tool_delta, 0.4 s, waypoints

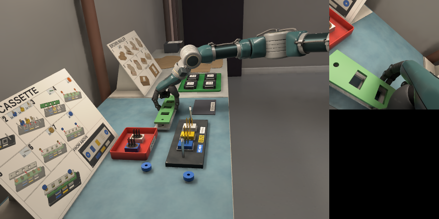R -29 431 966, 1 100 0, -98 1 19, 53, tips 15 11 125, 24 79 126, 6 79 126, -10 40 66, -22 39 59. Base. Camera 1325, -4 42 91, 100 9 0

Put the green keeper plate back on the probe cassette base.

R500500500500500500483t502529495i499486498m499486496r500500495l501501497 B500500500
